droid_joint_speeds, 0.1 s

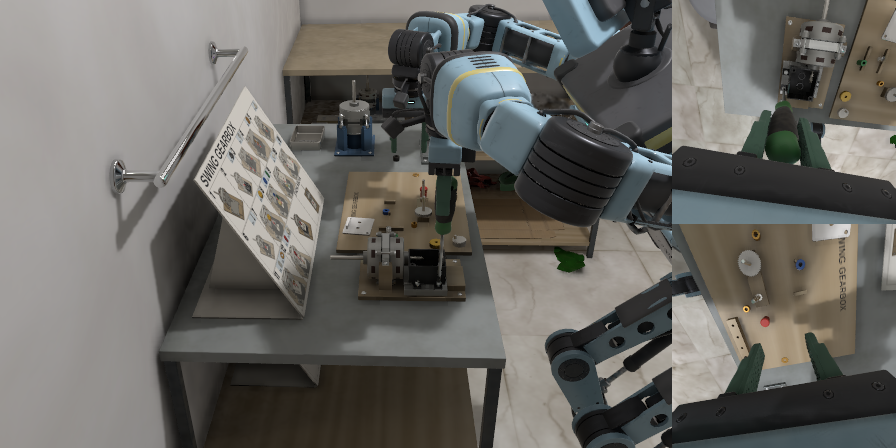R joints 135 56 -91 113 -81 95 -29, 482 -269 126, 0 0 -100, 100 -6 0, 52. L joints 149 29 -95 107 113 -90 68, 456 95 191, 0 0 -100, -17 -99 0, 33. Torso joints 288. Base. Camera 596 1053 721, 3 -86 -51, -100 -2 -3

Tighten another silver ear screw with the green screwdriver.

[0.00, -0.01, 0.00, -0.01, 0.00, 0.00, 0.00, 0.53, -0.26, 0.03, 0.30, 0.00, -0.17, -0.23, -2.11, 1.00, 0.000, 0.000, 0.000, 0.00]
